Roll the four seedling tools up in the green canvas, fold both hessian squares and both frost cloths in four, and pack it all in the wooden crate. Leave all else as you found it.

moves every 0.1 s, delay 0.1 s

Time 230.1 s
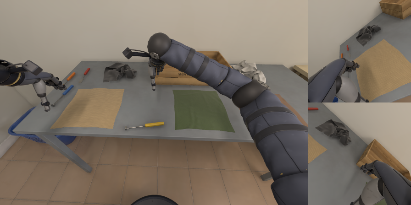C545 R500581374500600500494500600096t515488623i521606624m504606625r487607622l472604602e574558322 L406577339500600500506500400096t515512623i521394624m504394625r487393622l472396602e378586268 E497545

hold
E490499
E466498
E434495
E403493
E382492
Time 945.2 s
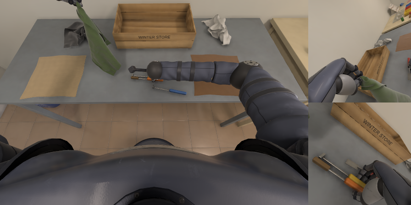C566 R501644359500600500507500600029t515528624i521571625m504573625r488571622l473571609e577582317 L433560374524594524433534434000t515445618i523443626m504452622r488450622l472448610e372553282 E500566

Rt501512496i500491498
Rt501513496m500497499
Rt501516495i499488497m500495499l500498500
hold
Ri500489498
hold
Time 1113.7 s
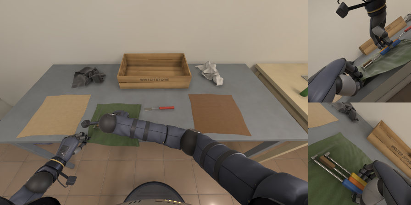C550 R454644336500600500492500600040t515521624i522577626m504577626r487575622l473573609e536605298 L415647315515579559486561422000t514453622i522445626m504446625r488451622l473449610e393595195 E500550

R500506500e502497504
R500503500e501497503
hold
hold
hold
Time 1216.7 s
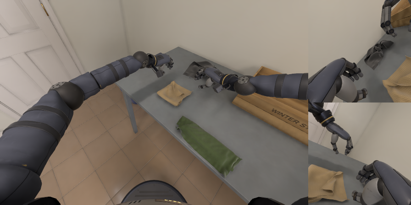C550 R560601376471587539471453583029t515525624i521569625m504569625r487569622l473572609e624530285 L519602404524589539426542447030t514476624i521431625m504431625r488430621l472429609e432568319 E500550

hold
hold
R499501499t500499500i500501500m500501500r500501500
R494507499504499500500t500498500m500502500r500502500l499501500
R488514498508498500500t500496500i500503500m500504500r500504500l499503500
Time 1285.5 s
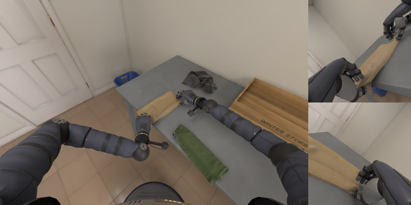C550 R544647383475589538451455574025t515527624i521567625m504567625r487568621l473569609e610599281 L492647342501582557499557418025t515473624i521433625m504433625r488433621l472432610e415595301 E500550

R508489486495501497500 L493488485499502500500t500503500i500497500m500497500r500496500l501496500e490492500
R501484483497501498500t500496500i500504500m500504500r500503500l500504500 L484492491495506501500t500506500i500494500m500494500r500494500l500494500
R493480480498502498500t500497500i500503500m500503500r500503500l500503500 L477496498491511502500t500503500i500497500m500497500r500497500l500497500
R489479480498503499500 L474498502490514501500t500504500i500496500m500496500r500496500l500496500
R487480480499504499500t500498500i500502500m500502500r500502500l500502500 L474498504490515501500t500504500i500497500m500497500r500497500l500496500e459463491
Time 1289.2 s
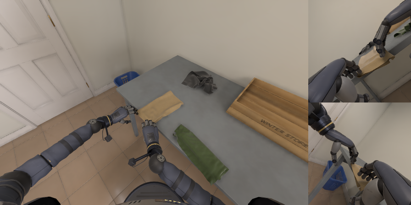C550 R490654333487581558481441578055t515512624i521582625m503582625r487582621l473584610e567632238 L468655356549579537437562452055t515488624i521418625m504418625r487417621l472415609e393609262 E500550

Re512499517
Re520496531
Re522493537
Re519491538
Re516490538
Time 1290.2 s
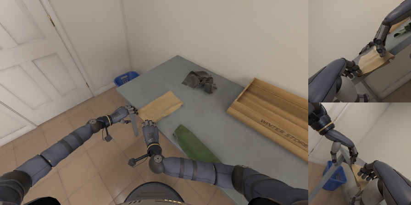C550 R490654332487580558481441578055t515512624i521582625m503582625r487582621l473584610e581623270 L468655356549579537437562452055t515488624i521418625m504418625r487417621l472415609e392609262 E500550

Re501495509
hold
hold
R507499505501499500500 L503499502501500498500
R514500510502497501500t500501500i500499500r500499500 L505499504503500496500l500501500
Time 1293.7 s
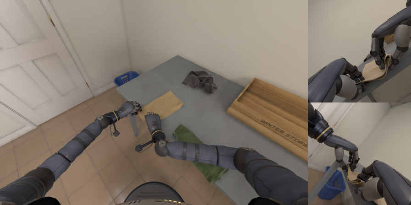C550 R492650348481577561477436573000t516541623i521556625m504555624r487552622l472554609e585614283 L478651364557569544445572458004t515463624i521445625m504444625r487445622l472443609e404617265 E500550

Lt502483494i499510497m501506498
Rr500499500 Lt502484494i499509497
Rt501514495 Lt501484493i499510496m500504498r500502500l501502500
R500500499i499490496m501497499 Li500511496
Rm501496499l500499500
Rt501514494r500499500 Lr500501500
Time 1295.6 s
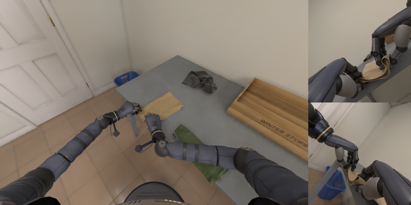C550 R492651348481577561477436573000t515543623i521557625m504553625r487550621l472552609e585614283 L478650364557569544445572458000t516459623i521445626m504448625r487452622l473450609e405617265 E500550

R505483504498500499500 L504483504498500502500
R508475507496500499500 L506475507497500504500
R510470508495500499500e513483514 L508469509497500504500
R513467510495500498500e514480516 L511467511497500504500
R514468510495500498500e515480513 L513468512497500504500
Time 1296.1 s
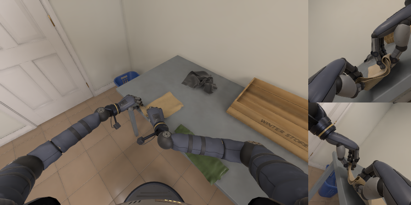C550 R496639351482581557476441577000t515543623i521557625m504553625r487550621l472552609e589610287 L481639368553574540441567455000t516459623i521445626m504448624r487452622l473450609e397607273 E500550

R517469512496500499500e516479512 L515469513497500504500
R519469513496500499500i500488496 L518469514498500503500
R519470513496500498500 L519469513498500503500
R518470512496500498500 L519469512497500504500
R517469510496500499500r500499500 L517469510497500504500
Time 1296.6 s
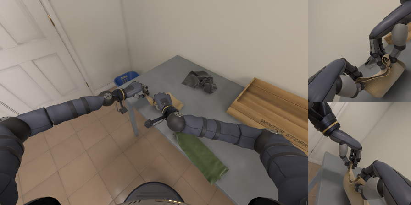C550 R506620358485586549474449582000t516543623i522557626m504553625r487550621l472552609e599596295 L492620375548580536436560452000t516459623i521445626m504448624r487452622l473450609e393574299 E500550

R515469507496500499500t501515494e512476509 L514468507498499503500
R510468502497500499500e509476510 L511468503498499503500m500504498
R506466499497500499500m500495498 L507467500498500503500
R504466498497500499500l500499500 L504466498498500503500
R504466497497500499500 L503465498498500503500
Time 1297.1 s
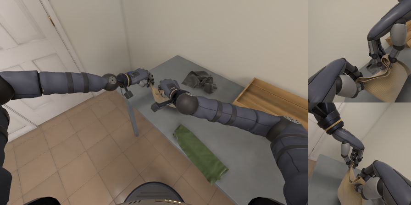C550 R511602360486589544473454585000t516543623i522557626m504553625r487549621l472551609e603584300 L497602376543584533434555449000t516459623i521445626m504449624r487452622l473450609e399543308 E500550

R504465497497500499500 L503465497
R504465497497500499500i498487495e500478510 L504465497499501502500
R502467496498500499500e499479510 L503467497499501502500
R502471497e499482508 L503470497499500502500
R501477498499500499500 L502477498499500502500
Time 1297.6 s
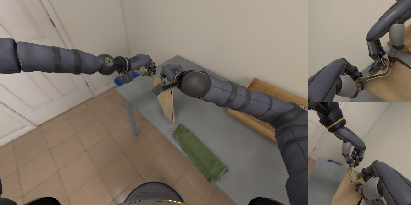C550 R513584358487591540472458586000t515543623i521557626m504553625r487549621l472551609e603573305 L498584375540586531432551448000t516459623i521445626m504449624r487452622l473450609e403523305 E500550

R501483498 L501483499
R501491499499500500500 L501492499
L500498500
hold
hold
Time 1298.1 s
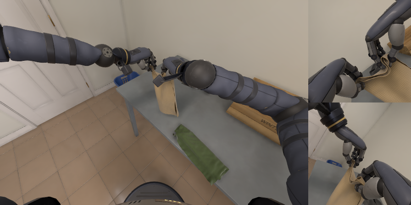C550 R513579358488591539472459587000t515543623i521557626m504553625r487549621l472551609e603570306 L499579374540587530431550447000t516459623i521445626m504449624r487452622l473450609e404518304 E500550

hold
hold
hold
hold
hold
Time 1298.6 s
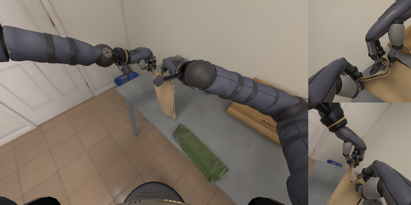C550 R513579358488591539472459587000t515543623i521557626m504553625r487549621l472551609e603570306 L499579374540587530431550447000t516459623i521445626m504449624r487452622l473450609e404518304 E500550

hold
hold
hold
hold
hold
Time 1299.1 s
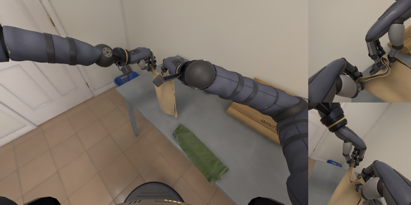C550 R513579358488591539472459587000t515543623i521557626m504553625r487549621l472551609e603570306 L499579374540587530431550447000t516459623i521445626m504449624r487452622l473450609e404518304 E500550

R494502493 L494500494
R487504486 L487500488
R483507482 L481501485
R483509483 L481502485
R488513488t502516493m501494497 L487503490
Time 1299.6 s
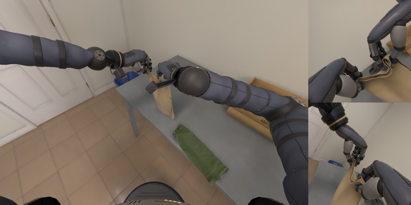C550 R508581352488591539472459587000t515543623i521557626m504553625r487549621l472551609e599572308 L493580369540587530431550447000t516459623i521445626m504449624r487452622l473450609e399518300 E500550

R496515494 L494506496t501483493
R502518499 L500513502
R505521503 L504519505
R510521508e512505490 L508519510
R515520512 L512517515
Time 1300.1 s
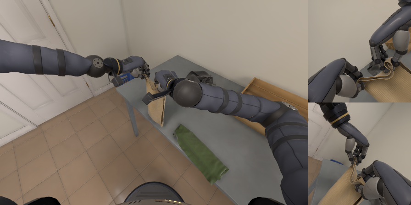C550 R507591352488591539472459587000t515543623i521558626m504553625r487549621l472551609e599577306 L493587368540587530431550447000t516459623i521445626m504449624r487452622l473450609e397524301 E500550

R519519515 L516517518
R521520517 L518518519
R520520517 L518518519
R519521516 L517518518
R519522515 L516519518
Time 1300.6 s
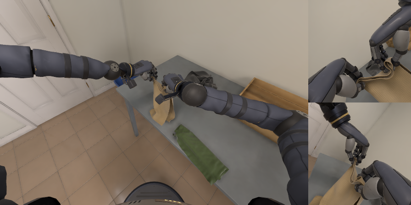C550 R516600360487591539472459587000t515543623i521558626m504553625r487549621l472551609e606579300 L501597377540587530431549447000t516459623i521445626m504449624r487452622l473450609e404531309 E500550

R519522515 L516520518
R520522516 L516520518501499499500
R520523516e509500491 L516520518
R519524516 L516521518502500499500
R520524516 L516522518
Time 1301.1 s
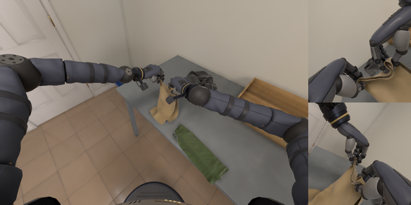C550 R526611369487591539472459587000t515543623i521558626m504553625r487549621l472551609e612581294 L511608386540586530431550447000t516459623i521445626m504449624r487452622l473450609e414545316 E500550

R519523515 L515521518502500499500
R517520513 L514518516502499498500
R514516510 L510514512
R511513507 L506510509
L502506506
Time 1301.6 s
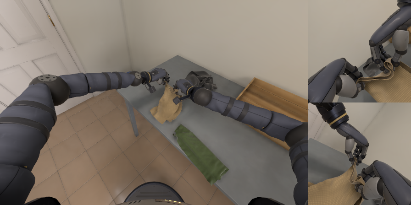C550 R534621377487591539472459587000t515543623i521557626m504553625r487549621l472551609e614583291 L519618394542585532432553448000t516459623i521445626m504449624r487452622l473450609e425563318 E500550

R503504500
R502502499
hold
hold
hold
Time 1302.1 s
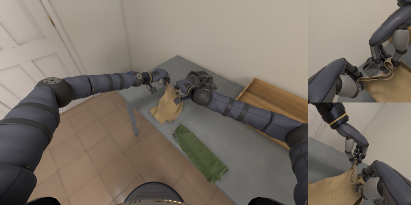C550 R534622377487591539472459587000t515543623i521558626m504553625r487549621l472551609e614583291 L520618394542585532432553449000t516459623i521445626m504449624r487452622l473450609e426564319 E500550

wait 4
R498491496 L494488498500500500500
R493479493 L490476495
R488466489 L484465491500500501500
R484460485 L481459488499500501500
R482458483e495485513 L479457486499499501500
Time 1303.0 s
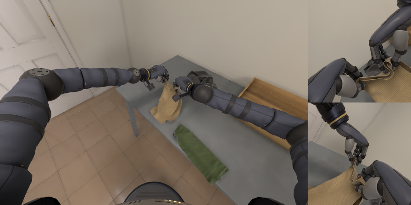C550 R531613375487591539472459587000t515543623i521557626m504553625r487549621l472551609e613580292 L516609391542585532432552449000t516459623i521445626m504449624r487452622l473450609e421553318 E500550

R480461483e492485515 L477460486499499501500
R479467483e488488516 L476465485499500501500
R478472482e486491516 L475470484
R476479481e484494516 L474477484
R475484481 L473482483500500501500
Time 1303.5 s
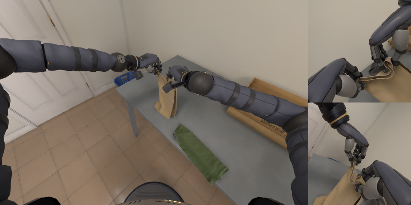C550 R518591365487591540472459587000t515543623i521558626m504553625r487549621l472551609e607573302 L503588382540586531432551447000t516459623i521445626m504449624r487452622l473450609e407528309 E500550

R473488479 L470486481
R470490477 L467488479
R466492475 L465490478
R464492474e464496520 L463491477
R465494475 L463492477
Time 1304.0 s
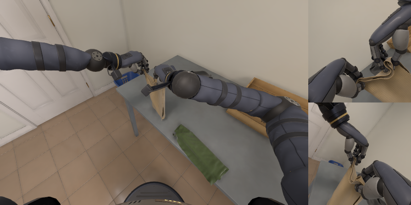C550 R501585353487591539472459587000t515543623i521558626m504553625r487549621l472551609e591573312 L486581370539587531431550447000t516459623i521445626m504449624r487452622l473450609e391522295 E500550

R467495475 L466493478
R471497477 L470494480
R476499479 L474497482
R480506482 L478504484
R484513485 L483511487
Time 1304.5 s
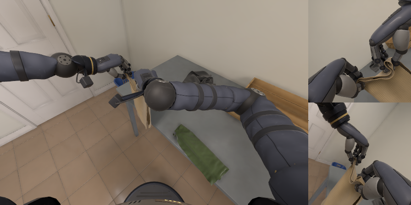C550 R485582341487591540472458587000t515543623i521558626m504553625r487549621l472551609e573573318 L470579358540587531431550447000t516459623i521445626m504449624r487452622l473450609e378524280 E500550

R490520490 L489518492
R496523494e498509497 L494522497
R500522498 L498521501
R503520501 L500518503
R503517501 L501514503
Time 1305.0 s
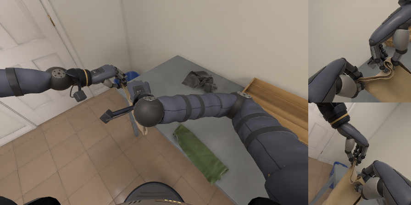C550 R481592337488591539472459587000t515543623i521558626m504553625r487549621l472551609e571577317 L466589354540587530431550447000t516459623i521445626m504449624r487452622l473450609e375531278 E500550

R503513501 L501510503
R502507500 L500505503
hold
hold
hold
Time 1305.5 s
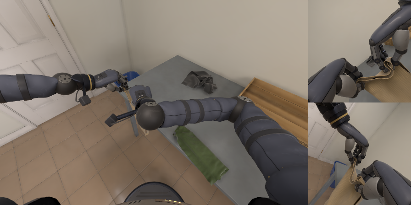C550 R482597338488591539472459587000t515543623i521558626m504553625r487549621l472551609e573580315 L467593355540587530431550447000t516459623i521445626m504449624r487452622l473450609e375535280 E500550

hold
hold
hold
hold
hold
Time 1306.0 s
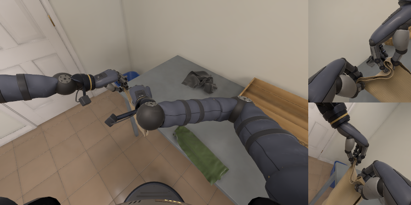C550 R482597338488591539472459587000t515543623i521558626m504553625r487549621l472551609e573580315 L467593355540587530431550447000t516459623i521445626m504449624r487452622l473450609e375535280 E500550

hold
hold
hold
hold
R507505504 L505503506
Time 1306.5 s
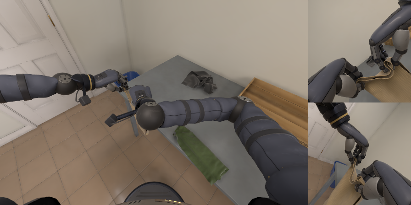C550 R482597338488591539472459587000t515543623i521558626m504553625r487549621l472551609e573580315 L467593355540587530431550447000t516459623i521445626m504449624r487452622l473450609e375535280 E500550

R513510509 L511508512
R519514515 L517512518
R524516519e529500491 L521514521
R525516520e530499490 L523514522
R525516519e528500489 L523514522
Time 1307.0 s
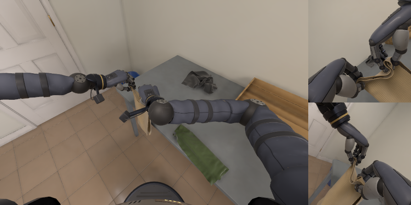C550 R491602345488591539472459587000t515543623i521557626m504553625r487549621l472551609e582581312 L475599362539587530431549447000t516459623i521445626m504449624r487452622l473450609e380538289 E500550

R525516519e527500488 L522514521
R525515519 L522513521
R525514519 L523512522
R525514519 L523511522
R525513519 L523511521
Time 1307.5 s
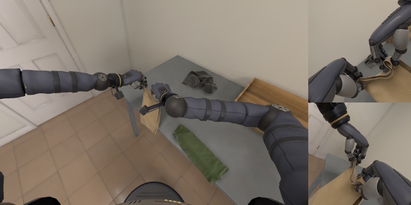C550 R505610357488591539472459587000t515543623i521558626m504553625r487549621l472551609e598580305 L490607374539587530431549447000t516459623i521445626m504449624r487452622l473450609e395545305 E500550

R525513519 L522511521
R525512518e517495490 L522510521
R525512518e516494491 L522509520
R525511518 L522509520
R525511517 L522509520
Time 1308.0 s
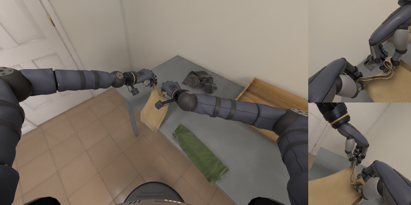C550 R517616368488591539472459587000t515543623i521557626m504553625r487549621l472551609e607578300 L503613385539587530431549447000t516459623i521445626m504449624r487452622l473450609e409552314 E500550

R524511516 L521508519
R524510516 L520508517
R523509515 L519507517501500499500
R522509514 L518508517502500498500
R520509513 L516507515
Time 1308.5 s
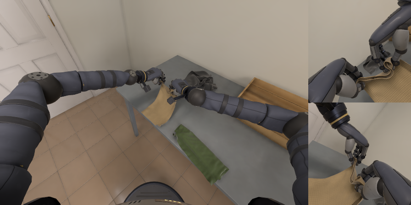C550 R529620377487591539472459587000t515543623i521557626m504553625r487549621l472551609e612577296 L515617394541586530431551448000t516459623i521445626m504449624r487452622l473450609e422561318 E500550

R518508511e505495497 L514506513501499499500
R515505508 L511504510501499499500e514516500
R511504505 L507503507e510516499
R506503502 L502502504501499499500e504508499
hold
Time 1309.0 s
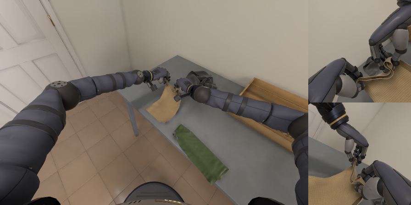C550 R535622381487591539472459587000t515543623i521557626m504553625r487549621l472551609e613576295 L521619398542585532432553448000t516459623i521445626m504449624r487452622l473450609e429568319 E500550

hold
hold
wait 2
R503507499500501500500 L498506501
R504513499501502500500 L498513501501500499500
R503518498502503500500 L497518500
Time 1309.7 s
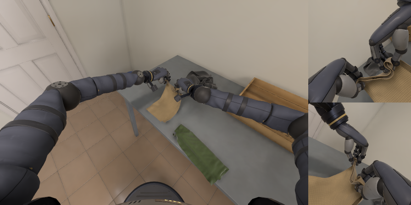C550 R535623382487591540473458587000t515543623i521557626m504553625r487549621l472551609e613576295 L521620398542585532433553448000t516459623i521445626m504449624r487452622l473450609e430568318 E500550

R501520496503504500500 L495521499501499499500
R497520491503503501500 L490522493502499498500
R492519485503502501500 L483522487503500497500
R489517482503502500500 L479519484503500497500
R488516482503503500500 L478518483502499497500
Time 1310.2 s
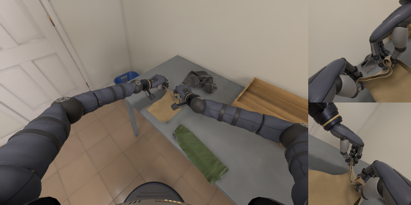C550 R533633377488588546478453585000t515543623i521557626m504553625r487549621l472551609e611588290 L517632394546582534435557451000t516459623i521445626m504449624r487452622l473450609e424585311 E500550

R487515482503503500500e492517494 L479517484502499497500
R487515482503503500500e492515494 L479516484502500498500
R488514482503503500500 L479514484502500498500
R487513482503502500500 L479513485502499497500
R487512483503502500500 L479513486502499498500
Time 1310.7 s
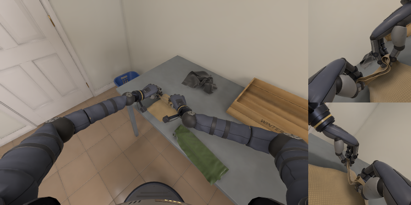C550 R526640369489585551483448584000t515543623i521557626m504553625r487549621l472551609e607596288 L509639385549579537437562452000t516459623i521445626m504449624r487452622l473450609e416596301 E500550

R488512484502503500500 L480512487502499499500
R489511485502503500500 L482511487502499498500
R490511485503502500500 L482511488
R491510486503502500500 L483510490502500499500
R492509488 L486508492
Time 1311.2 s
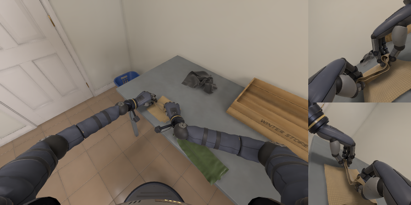C550 R518645361490582557487442581000t515543623i521557626m504554626r487549621l472551609e600606283 L500645376553575539440566454000t516459623i521445626m504449624r487452622l473450609e411607288 E500550

R494507491501501499500e495505499 L488507494501499500500
R497505494501501499500 L490505497
R500503496 L493503499500499500500
L495501501
R502502498
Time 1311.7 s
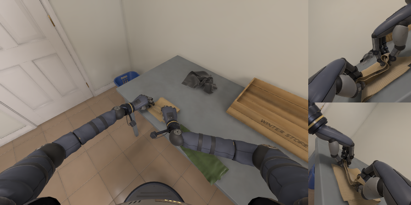C550 R515647358491581558488441580000t515543623i521557626m504554626r487549621l472551609e598607283 L497647373554574540441567455000t516459623i521445626m504449624r487452622l473450609e409609284 E500550

hold
hold
R499502497 L492501501
R495503495 L489502500
R494503495 L489502500
R495502497m500494497 L490501501t501484493i499513495
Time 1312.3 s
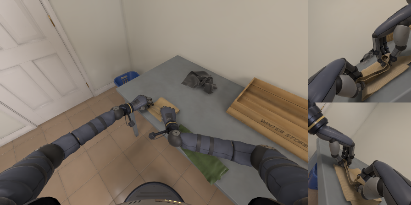C550 R513647357491581558488441580000t515543623i521557626m504554626r487549621l472551609e596609283 L495647373554574540441567455000t516459623i521445626m504449624r487452622l473450609e408609283 E500550

R498501500t502510496i499490497m500496498r500502500l500502501 L493500502t501489496i499509497m500502499r500498500l499498500
R500501501t501500499i500496498m500501499r500507500l499506501 L496500503t500499499i499502498m500496500r500492500l499492500
R501500502t500490501i500503499m500508499r500511500l500511500 L499499503t499508501i500494500m500490501r500488500l499485501
R501499502t500492501i500501499m500505499r500508500l500506500 L500499503t499507501i500497500m500493501r500491500l500492500
R501498502t500486501i500509500m500510500r500510500l499510500 L500499501t499513501i500491500m500490500r500491500l500494499
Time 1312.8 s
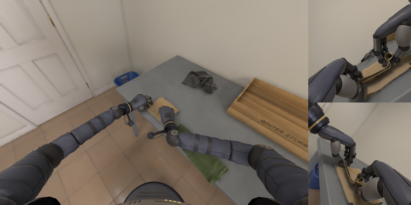C550 R512647358492581558488441580005t515538623i521558625m504558625r487558621l472559609e595609284 L494647374553574541441567455006t516463624i521442625m504442625r487443621l472439610e408609284 E500550

R500497501t500494501i500505501m500504501r500505500l500506500 L500499500t499505501i500496500m500497500r500495500l501497499
R500497501t500492500i500508500m500508500r500508500l500508500 L500498500t500507500i500493500m500493500r500492500l500491500
R500498501501500500500t500497500i500504500m500504500r500504500l501505500 L500498499t500503500i500497500m500497500r500495500l501494500
R500498500t500493500i500507500m500507500r500507500l500508500 L500498499501500499500t500506500i500494500m500494500r500493500l500493500
R500498500501500501500t500497500i500503500m500503500r500503500l500504500 L499498500t500503500i500497500m500497500r500497500l500497500
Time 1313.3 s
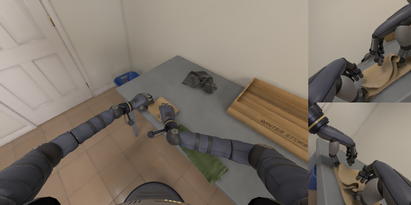C550 R512646358492580559488441579026t515526624i521568625m504568625r487568621l472569610e595608284 L495646374553574541441567455025t515473624i521434625m504433625r487433621l473431609e408608284 E500550

R500498500502500501500t500493500i500506500m500507500r500507500l500507500 L499498500t500506500i500494500m500494500r500495500l500495500
R500498500t500497500i500503500m500503500r500503500l500503500 L499498500501500499500t500503500i500497500m500497500r500497500l500497500
R500497500501500500500t500493500i500507500m500507500r500507500l500507500 L500498499t500506500i500494500m500494500r500494500l500494500
R500496499t500497500i500503500m500503500r500503500l500503500 L499498499501500499500t500503500i500497500m500497500r500497500l500497500
R500496497t500492500i500507500m500507500r500508500l500507500 L497497498501500498500t500507500i500494500m500494500r500494500l500494500
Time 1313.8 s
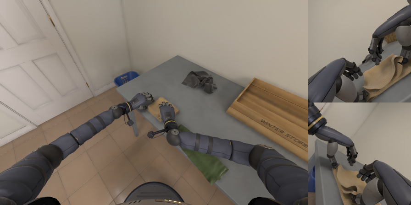C550 R512645358491579561488439578043t515518624i521576625m504576625r487576621l472579610e596609284 L494644374554573542442569456039t515480624i521426625m504426625r487425622l472423609e408609283 E500550

R501497494t500497500i500503500m500503500r500503500l500503500 L495498495501500498500t500503500i500497500m500497500r500497500l500497500
R502496488t500492500i500508500m500508500r500508500l500508499e505499498 L490497492501500499500t500508500i500493500m500493500r500493500l501495500
R503495483t500497500i500503500m500503500r500503500l500502499e507499496 L485496488501500498500t500503500i500497500m500497500r500497500l500497500
R502492481t500494500i500505500m500505500r500505500l501503500e507500494 L484495487t500506500i500495500m500495500r500495500l500495500
R502489480i500503500e507499494 L484493488500500500500
